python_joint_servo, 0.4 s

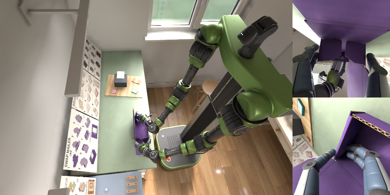R joints -39 6 61 -76 -97 -61, 468 -154 55, 33 -55 -77, -31 71 -64, 26, tips 0 -22 145, 12 21 147, -12 21 146. L joints 0 -2 69 -106 44 -31, 458 33 41, -7 -81 -59, 100 -8 -1, 122, tips 0 75 146, 12 -65 149, -12 -65 149. Torso joints 776. Base. Camera 591 453 1387, -15 -51 -85, -98 18 6
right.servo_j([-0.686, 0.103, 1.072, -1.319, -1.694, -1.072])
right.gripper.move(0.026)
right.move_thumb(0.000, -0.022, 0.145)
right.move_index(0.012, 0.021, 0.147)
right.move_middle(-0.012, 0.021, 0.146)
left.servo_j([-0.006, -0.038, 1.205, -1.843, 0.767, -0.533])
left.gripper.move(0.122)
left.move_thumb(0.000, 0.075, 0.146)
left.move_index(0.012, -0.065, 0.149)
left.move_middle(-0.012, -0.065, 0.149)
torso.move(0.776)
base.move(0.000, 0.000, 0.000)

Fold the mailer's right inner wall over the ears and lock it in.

right.servo_j([-0.686, 0.104, 1.068, -1.321, -1.692, -1.072])
right.gripper.move(0.011)
right.move_thumb(0.000, -0.018, 0.144)
right.move_index(0.012, 0.016, 0.145)
right.move_middle(-0.012, 0.021, 0.147)
left.servo_j([0.115, 0.039, 1.105, -1.842, 0.860, -0.601])
left.gripper.move(0.126)
left.move_thumb(0.000, 0.075, 0.145)
left.move_index(0.012, -0.072, 0.147)
left.move_middle(-0.012, -0.072, 0.147)
